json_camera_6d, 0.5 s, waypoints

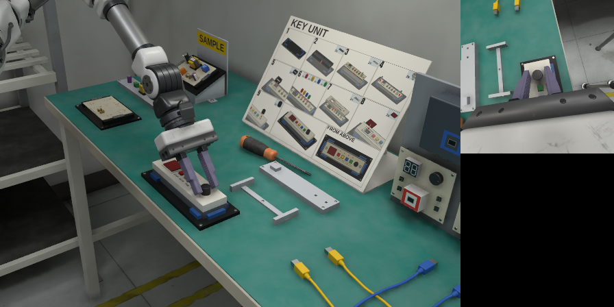R -49 61 997, 39 92 -10, -80 28 -53, 29. Base. Camera 602, 2 -87 -49
{"arm": {"position": [-0.049, 0.061, 0.997], "rotation": [0.458, -0.283, -0.843, -0.800, 0.282, -0.529], "gripper": 0.029}, "base": [0.000, 0.000, 0.000]}

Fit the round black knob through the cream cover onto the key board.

{"arm": {"position": [-0.062, 0.022, 0.996], "rotation": [0.458, -0.283, -0.843, -0.800, 0.282, -0.529], "gripper": 0.038}, "base": [0.000, 0.000, 0.000]}
